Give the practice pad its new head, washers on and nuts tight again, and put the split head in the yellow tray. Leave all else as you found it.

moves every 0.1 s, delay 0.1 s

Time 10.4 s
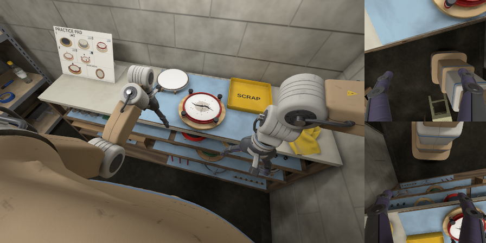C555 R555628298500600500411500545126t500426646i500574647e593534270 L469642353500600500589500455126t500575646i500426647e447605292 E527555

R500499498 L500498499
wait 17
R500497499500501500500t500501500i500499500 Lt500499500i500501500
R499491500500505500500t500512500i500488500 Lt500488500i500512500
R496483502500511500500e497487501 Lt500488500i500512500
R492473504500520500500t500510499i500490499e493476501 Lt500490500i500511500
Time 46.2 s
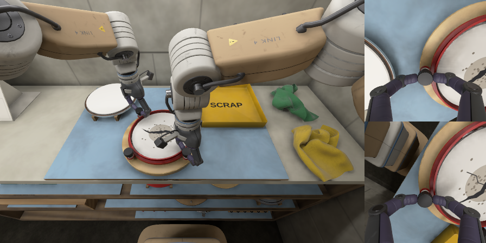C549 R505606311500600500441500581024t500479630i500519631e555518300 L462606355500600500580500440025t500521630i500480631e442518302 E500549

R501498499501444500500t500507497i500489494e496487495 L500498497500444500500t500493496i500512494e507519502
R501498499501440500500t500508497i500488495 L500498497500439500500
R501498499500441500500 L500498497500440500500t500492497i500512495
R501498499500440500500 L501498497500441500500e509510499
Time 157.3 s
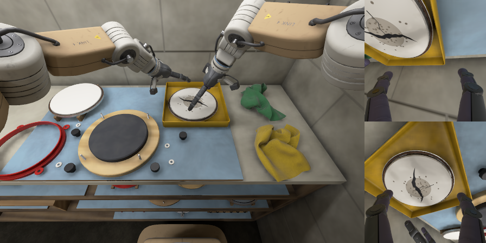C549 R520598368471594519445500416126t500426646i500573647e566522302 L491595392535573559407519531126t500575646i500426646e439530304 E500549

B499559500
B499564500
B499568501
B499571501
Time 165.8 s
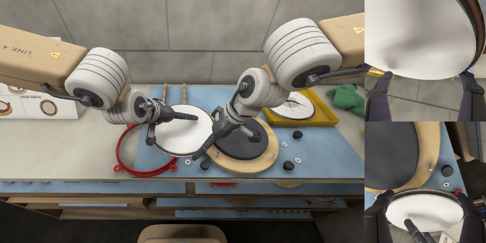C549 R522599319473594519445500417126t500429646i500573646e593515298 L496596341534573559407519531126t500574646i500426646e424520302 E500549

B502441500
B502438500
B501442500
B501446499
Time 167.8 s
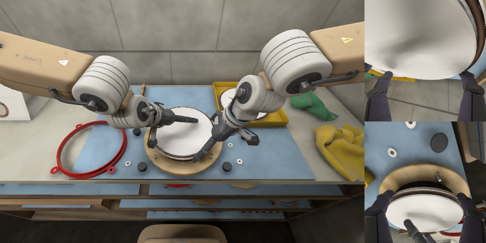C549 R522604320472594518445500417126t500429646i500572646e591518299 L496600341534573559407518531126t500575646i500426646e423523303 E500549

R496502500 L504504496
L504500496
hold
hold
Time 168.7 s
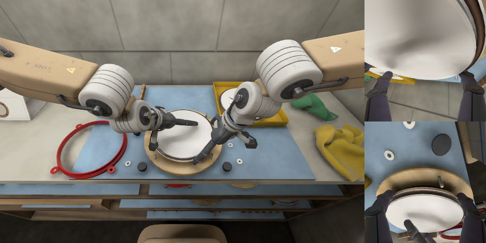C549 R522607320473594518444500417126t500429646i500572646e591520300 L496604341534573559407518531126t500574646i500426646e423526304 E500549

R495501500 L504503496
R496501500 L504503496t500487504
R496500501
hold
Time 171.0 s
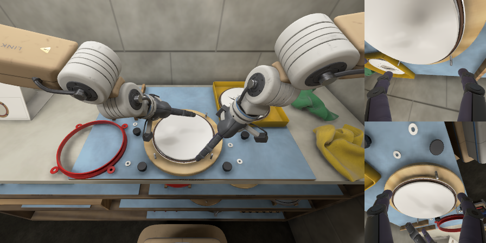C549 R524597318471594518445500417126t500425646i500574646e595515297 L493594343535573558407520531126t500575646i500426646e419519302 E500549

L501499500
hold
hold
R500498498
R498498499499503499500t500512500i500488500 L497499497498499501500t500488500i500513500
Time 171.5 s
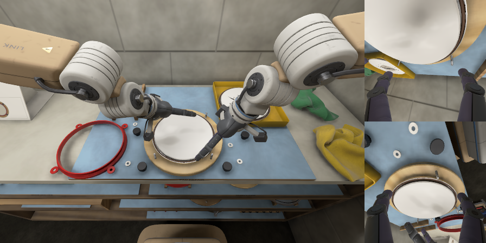C549 R524597319471594518445500417126t500425646i500574646e595515297 L494594343535573558407520531126t500575646i500426646e420519302 E500549

R493499501496510498500 L491499494496498502500t500487500
R489500502495516497500t500510500i500489500e474494505 L484500491492497503500t500489500i500511500
R487501503494519496500t500507500i500489500 L476501488488496505500t500493500i500511500
R487500503494520496500t500506500i500489500 L469502484484495507500t500494500i500512500
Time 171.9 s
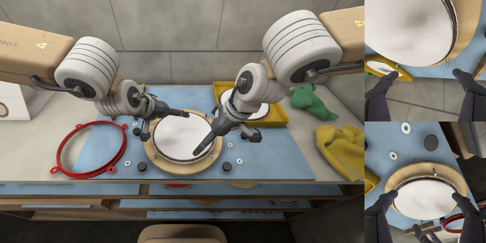C549 R522598319476596517434497425107t500437646i500561647e588513298 L490595341531578555406519527106t500562646i500439647e418518301 E500549

R487500503493520497500t500506500i500489500 L464503481480493509500t500495500i500511500
R488500503494520497500t500506500i500489499 L462503481479493509500t500494500i500511498
R488501503494520496500t500507499i500489494 L462504481479493509500t500493500i500512494e494494496
R487501503494520496500t500508499i500488489 L465504482480493509500t500492500i500512489e497494497
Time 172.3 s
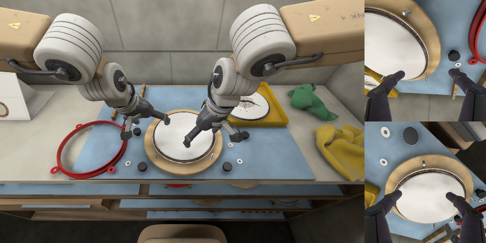C549 R517598321486598513415495448086t500445647i500548647e576513300 L475597334518592534402514514085t500554646i500452646e414514299 E500549

R488501503494520496500t500508499i500487485e468499498 L469502484482494508500t500492499i500512486
R489501503494520496500t500508496i500489490e469497496 L474502487485495507500t500492495i500511490
R488500504494520497500t500508493i500489495e469501496 L479501489488496506500t500492492i500510495
R490500503494518497500t500509490i500490499e471501495 L484501491491497504500t500491489i500509498e503496499
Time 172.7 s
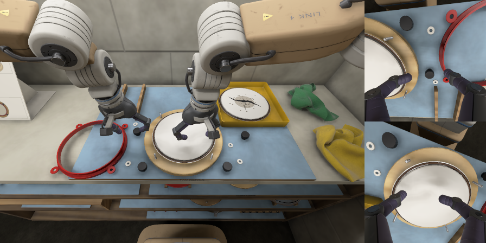C549 R512599322494600507404497473061t500455645i500532634e563513300 L463599328507599513400506504061t500545646i500468634e412512297 E500549

R492500502496514497500t500512488i500494499e476501495 L489501493494498503500t500489488i500506499e504494498
R495499501498509499500t500510491i500494499e484502497 L494499495496499502500t500490492i500505500e505496500
R499499499499504500500t500507496 Lt500493496i500504500
R501499499500501500500t500505499i500497500 Lt500495499
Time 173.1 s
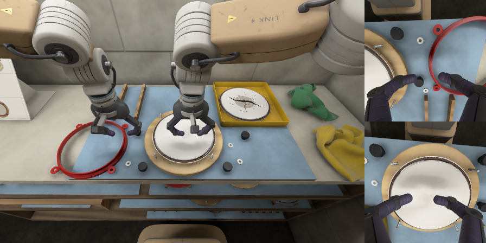C549 R508600324500600500400500498035t500470631i500522631e554513298 L456600324501600500400501499036t500530631i500478630e413511297 E500549

Rt500504500 L501499499t500495500
Rt500507500 Lt500493500
Rt500504499i500498499 Lt500496500i500503499
Rt500504500i500499500 Lt500497500i500501500
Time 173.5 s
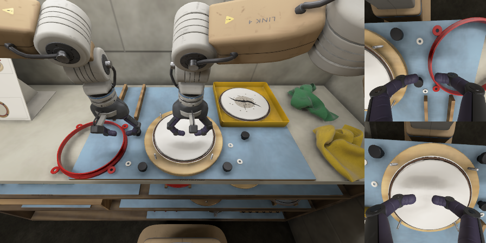C549 R508600324500600500400500499026t500477630i500519631e553513298 L456600324500600500400500499026t500523630i500480630e413511297 E500549

R503499499t500500499i500497499 L501499499t500500499i500502499
Rt500501500i500501500 Lt500499499i500504499
Lt500499500i500499500
L501499499t500499501i500498501
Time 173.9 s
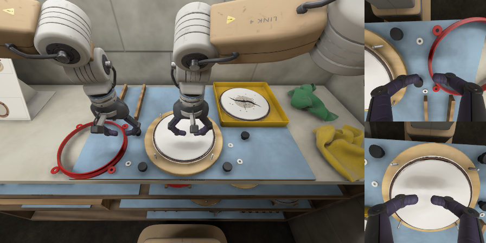C549 R508600324500600500400500499021t500479629i500517630e554513298 L456600324501600500400501499021t500521629i500483630e413511297 E500549

hold
hold
L501498499 B500507500
B500519500
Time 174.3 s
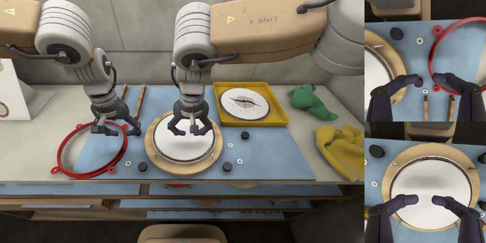C549 R508600324500600500400500499022t500480630i500519630e554513298 L456600324501600500400501499022t500520630i500481630e413511297 E500549

B500532500
B501544500
B501554500
B501560500
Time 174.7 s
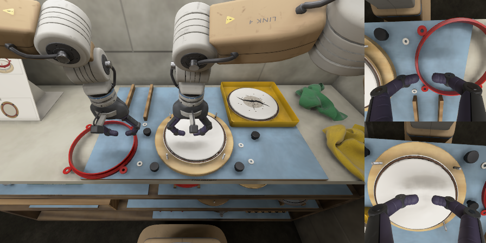C549 R508600324500600500400500499022t500480630i500519630e552513298 L455600324500600500400500499022t500520630i500481631e412511297 E500549

B500561500
B500561500
B501558501
B501550501
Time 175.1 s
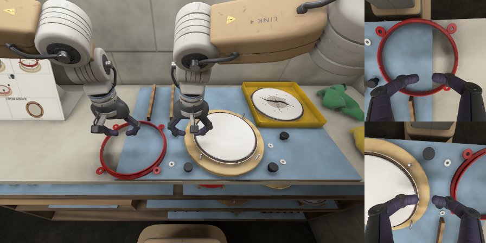C549 R508600324500600500400500499022t500480630i500519630e554513298 L456600324501600500400501499022t500520630i500481631e413511297 E500549

B500539500
B500525500
B500512500
hold
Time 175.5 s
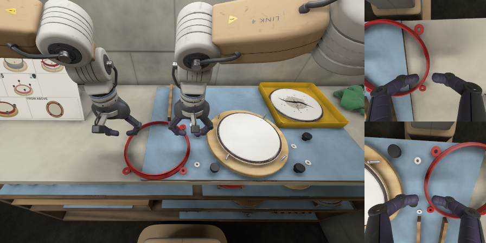C549 R509600324500600500400500499022t500480630i500519630e556513298 L457600324501600500400501499022t500520630i500481631e415511297 E500549

hold
hold
hold
R500506498t500501500i500499500 L500506498t500499499i500502499
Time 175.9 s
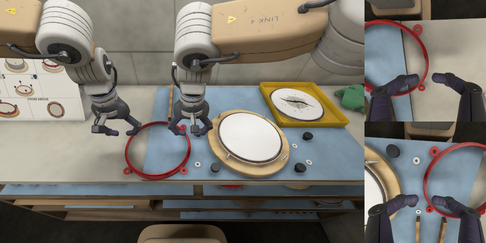C549 R508600324500600500400500499022t500480630i500519630e553513298 L456600324500600500400500499022t500520630i500481631e413511297 E500549

R501513498t500503499i500496499 L501513498t500497499i500504498
R501520498500501500500t500501500i500499500 L500520498t500499500i500502500
R500523497t500502499i500497499 L499523498t500498499i500503499
R500522497t500500501i500499500 L500522498t500500501i500499501
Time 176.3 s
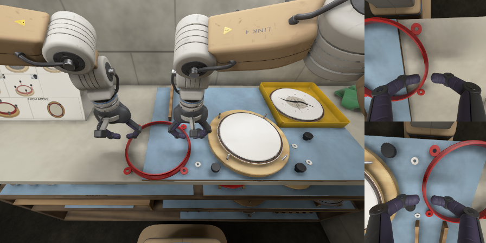C549 R508605324500600500400500499018t500482629i500517630e553517299 L456606324500600500400500499017t500518629i500484629e413514298 E500549

R501518498t500501500i500497499 L501518498501501500500
R501513499t500500501i500501501 L501512498
R501508499 L501508499
hold
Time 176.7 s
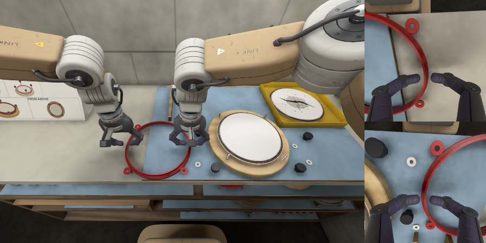C549 R508614323500600500400500500016t500483630i500515629e553522300 L456614324500600500400500500018t500518630i500483630e413519300 E500549

R501500499 L501500499
hold
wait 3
L500498499
R500498498 L499498499
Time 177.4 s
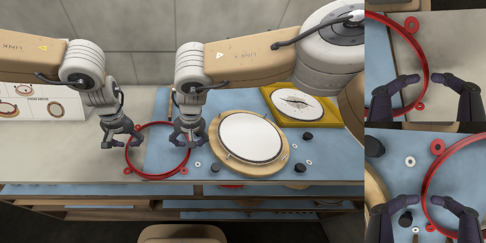C549 R508615324500600500400500500018t500482630i500517630e553523300 L456615324500600500400500500018t500518630i500483630e413520300 E500549

hold
R500499499
hold
hold
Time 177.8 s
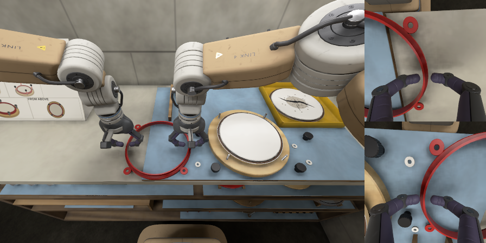C549 R508615324500600500400500500018t500482630i500517630e552523300 L455615324500600500400500500018t500518630i500483630e413520300 E500549

R502499499 L502499498
R503499499 L503499498
hold
R502498498
hold
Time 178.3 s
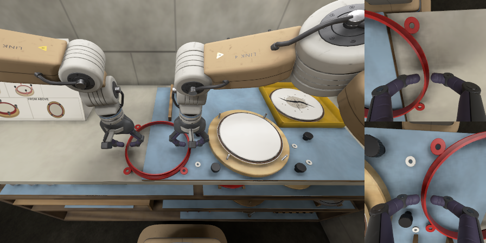C549 R508615324500600500400500500018t500482630i500517630e553523300 L456615324500600500400500500018t500518630i500483630e413520300 E500549

hold
R501500499t500505500i500495500 L501499499t500495500i500505500
hold
Rt500505500i500495500 Lt500495500i500505500
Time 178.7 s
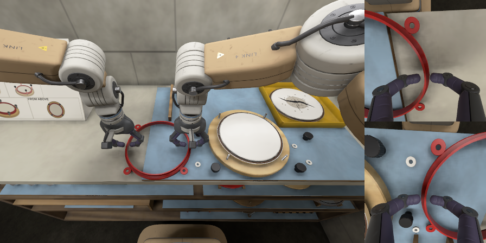C549 R508615324500600500400500500013t500485630i500515631e553523300 L456615324500600500400500500013t500515630i500485630e413520300 E500549

Rt500503500i500495500 L501499499t500497500i500505500
Rt500503500i500495500 Lt500497500i500505500
Rt500503500i500495500 Lt500497500i500505500
Rt500504500i500495500 Lt500496500i500505500
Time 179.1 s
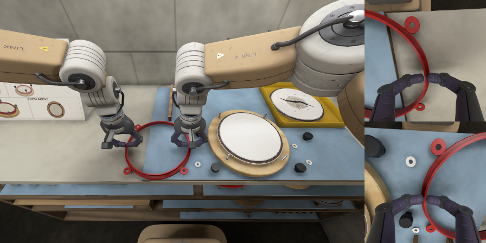C549 R508615324500600500400500500003t500490630i500509631e553523300 L456616324500600500400500500003t500511630i500491630e414521300 E500549

Rt500504500i500500499 Lt500496500i500502500
Rt500502498i500495497 Lt500498498i500505497
Rt500508493i500484489 Lt500491493i500515489
Rt500514488i500476481 Lt500485488i500523481
Rt500516487i500474478 Lt500484487i500525479
Lt500483487i500526478
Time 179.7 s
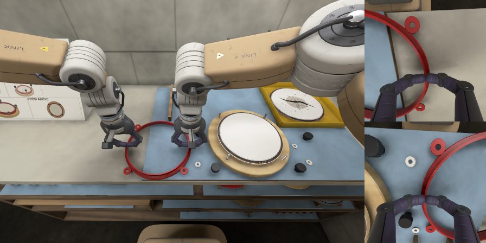C549 R508616324500600500400500500000t500493629i500507630e553524300 L456616324501600500400501500000t500508629i500493630e414521300 E500549

Ri500473479
L500497499
R501494499 L500494499
R501489499 L500489499
R502481498 L501481498
R502475498 L501474498
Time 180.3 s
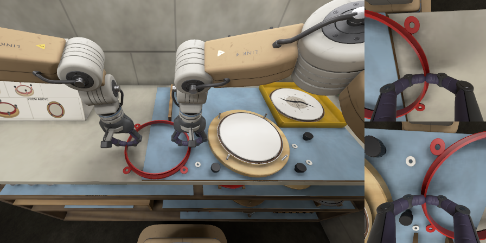C549 R508614324500600500400500500000t500492630i500507631e553522300 L456614324501600500400501500000t500507630i500493630e413519300 E500549

R504467499 L503466499e504479494
R508463500 L507463501e509477494
R525473504 L524473504e525485500
R541488507 L540488507
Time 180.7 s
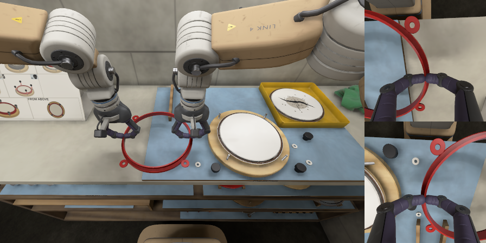C549 R509601324500600500400500500000t500492630i500507631e555514298 L457601324501600501400501500000t500507630i500493630e414511297 E500549

R549497510e538494503 L547497510
R547499510e535495501 L546499510
R541498507e530498500 L540499507
R537498506e527499499 L536499506500500500500
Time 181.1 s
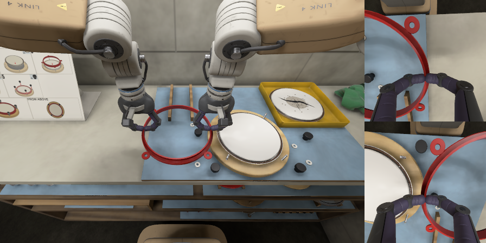C549 R527598328499600500400499500000t500492630i500507631e571511299 L475598328500600500400500500000t500507630i500493630e431511300 E500549

R533498505e522499498 L532499506
R528499505e518500498 L527499505
R523499504e513500498 L522499504
R518498503 L517499503
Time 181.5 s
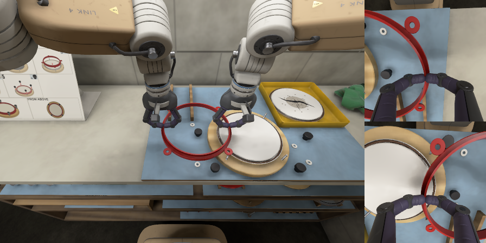C549 R541598331499600500400499500000t500492630i500507631e582510298 L489598331500600499400500500000t500507630i500493630e447513299 E500549

R513498502 L512499502
R509498501 L508499501
L503499500
R501498499
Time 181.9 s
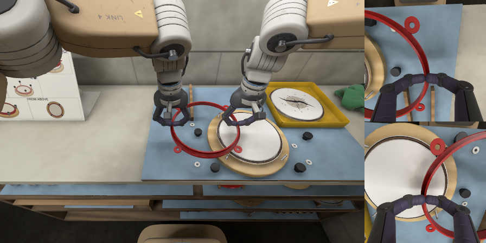C549 R547598332500600500400500500000t500492630i500506631e586510297 L495598332500600499400500500000t500507630i500493630e454514297 E500549

hold
Ri500474477
hold
B500492500
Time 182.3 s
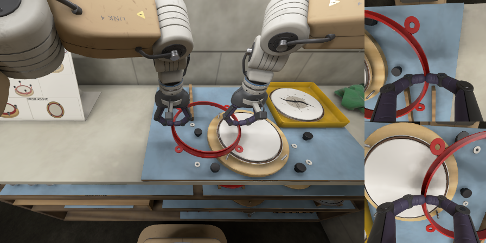C549 R548598332500600500400500500000t500492630i500507631e586510297 L496598332500600500400500500000t500507630i500493630e455514297 E500549

B499477500
B498462500
L505498498 B498452500
B498445500
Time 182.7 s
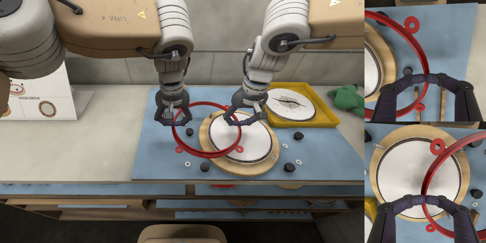C549 R549598332500600500400500500000t500492630i500507631e585510297 L496598332501600500400501500000t500507630i500493630e453514297 E500549

B498445499
B499450499
B499460500
B499475500
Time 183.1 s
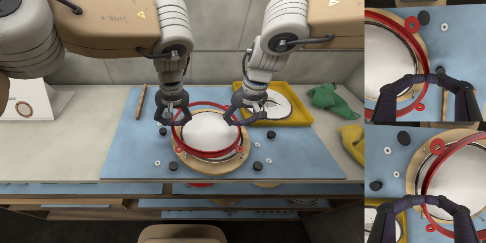C549 R548598333500600500400500500000t500492630i500506631e585510298 L496598333500600500400500500000t500507630i500493630e454514297 E500549

hold
hold
hold
hold
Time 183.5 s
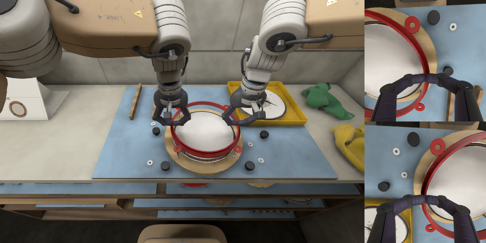C549 R547598332500600500400500500000t500492630i500506631e585510298 L495598333501600500400501500000t500507630i500493630e454514298 E500549

hold
hold
hold
R498501499 L497502499
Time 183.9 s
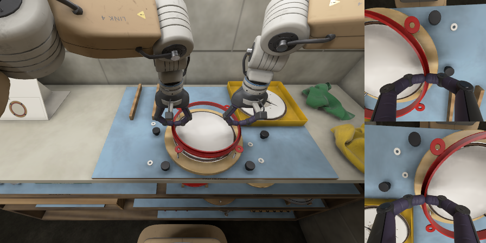C549 R548598332500600500400500500000t500492630i500506631e586510297 L496598332500600500400500500000t500507630i500493630e455514297 E500549

R498504499 L497505500500501500500
R498507499500501500500 L498507500
R498508499 L498508499
R499507499 L498507498
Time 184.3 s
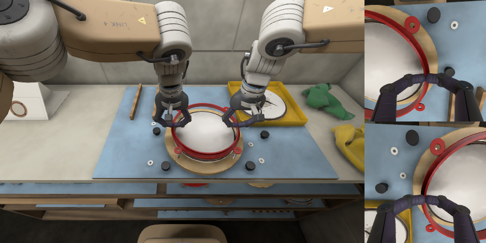C549 R547601333500600499400500501000t500492630i500506631e586511298 L495601333500600500400500501000t500507630i500493630e455516298 E500549

R499504498 L498505498
R499501498
hold
hold
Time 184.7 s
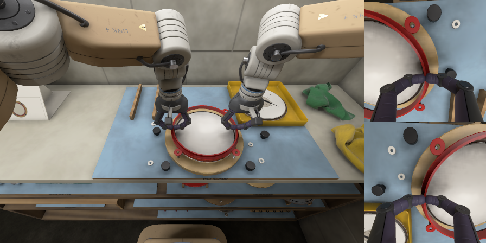C549 R547603332499600499400499501000t500492630i500506631e586513299 L495604333501600500400501501000t500507630i500493630e454518298 E500549

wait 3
Lt500484488i500527477
hold
L498499498
hold
hold
R500499499 L499499498
R501501499 L499501498
R501503498501500499500 L500503498
R500504498 L499504499
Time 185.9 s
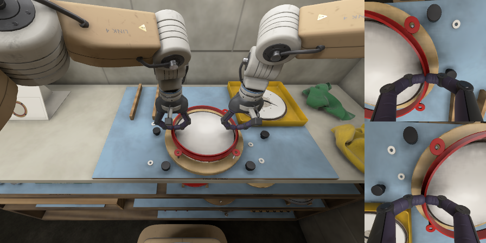C549 R547604333500600499400500501000t500492630i500506631e586513299 L495604333501600500400501501000t500507630i500493630e454518299 E500549

R500504498 L499504498
R500504499 L498505498
R500504499 L498504498
R499504499 L498504499
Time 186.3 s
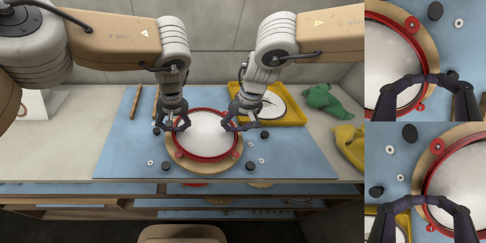C549 R548606332500600500400500501000t500492630i500507631e586515299 L495607333500600500400500501000t500507630i500493630e454520299 E500549

R500502498
R500500498 L499500498
hold
hold
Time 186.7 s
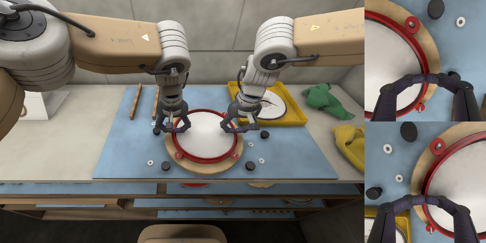C549 R548608332500600500400500501000t500492630i500506631e586516300 L495608333500600500400500501000t500507630i500493630e455521299 E500549

hold
Rt500509494i500485489 L498498499501500500500t500492495i500516490
R499496499500499500500t500501500i500499500 L498497499501501500500t500501500i500501500
R499491499500496500500t500498500i500502500 L498492498500503500500t500502500i500498500
R500486498500491500500t500496500i500504500 L498486497500507500500t500504500i500496500
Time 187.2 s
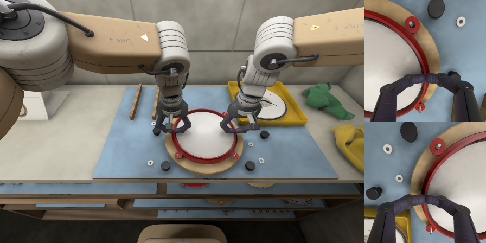C549 R548608332500600500400500501000t500492630i500507631e586516300 L495608333501600500400501501000t500508630i500493631e454520299 E500549

R504481497500481500500t500489500i500511500 L495480492500514500500t500510499i500489499
R508479495500470500500t500490500i500511500 L489478485500523500500t500510500i500489500
R515485493500458500500e508483491 L479485473500532500500
R521493490500449499500 L470494463499538501500
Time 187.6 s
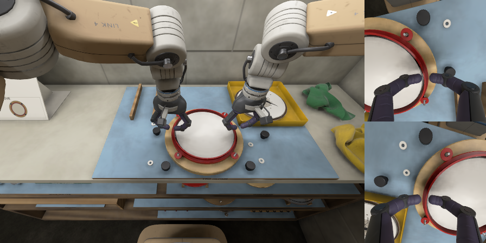C549 R549601332500600500403500474016t500483630i500515631e588511297 L493601330501600501402500522016t500517630i500484630e450514298 E500549

R523499489500446499500 L468498460499539501500i500499500e463482497
R522502490500447500500e518500494 L471500462499537500500
R519508492500455500500e516508498 L476508469499532500500
R513514494500467500500e513515502 L483516478499526500500
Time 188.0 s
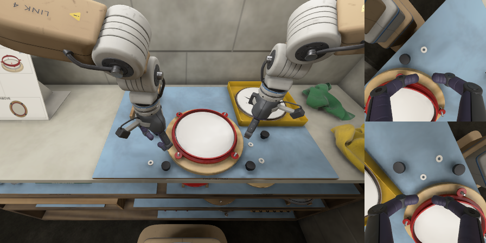C549 R559600328500600500449500414022t500480630i500519631e595506293 L481600315500600501429500570022t500520630i500481631e434506298 E500549

R507518497500478499500e506516505 L491519488499518501500
R502519498500486499500 L496520495499511501500
R500515498500492500500 L499516498500506500500
R499509499501495500500 L499510499500504500500
